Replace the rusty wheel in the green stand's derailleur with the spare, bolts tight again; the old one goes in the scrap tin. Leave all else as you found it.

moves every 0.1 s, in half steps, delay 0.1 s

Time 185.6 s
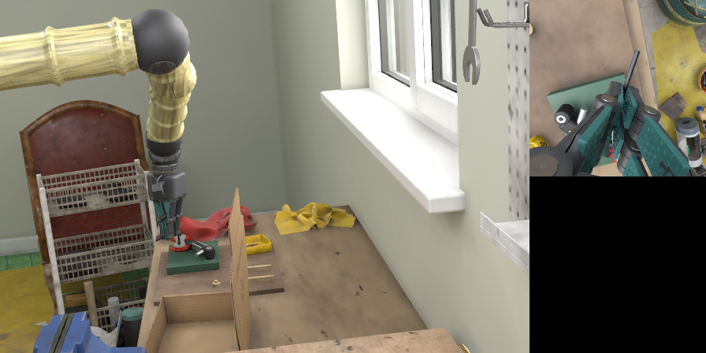C515 R429651715495600504411494545003e450530612

R502500501500488500500
R505500504502480501500
R506500502503476500500
R506502502503474500500e501508496
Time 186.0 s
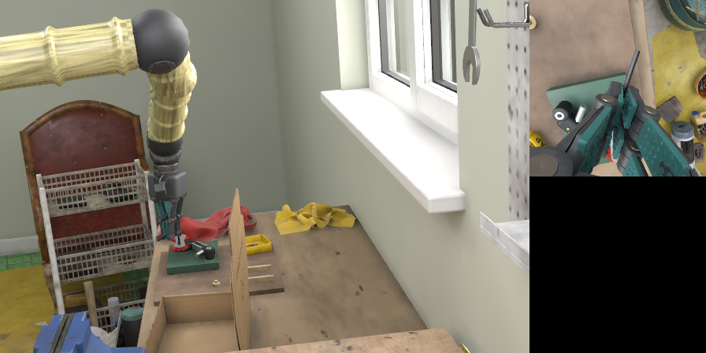C515 R430652715494600503408493538003e450530612

R506502502503474500500
R505502504501478498500
R503504503501486498500
hold
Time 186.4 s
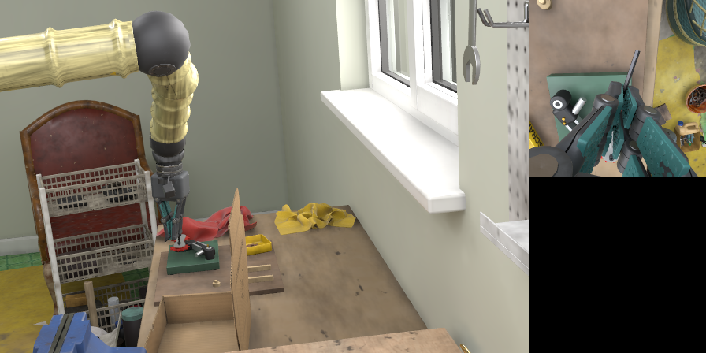C515 R431652715494600504402493520003e450531612

R500502500
R500502500
hold
R499500502
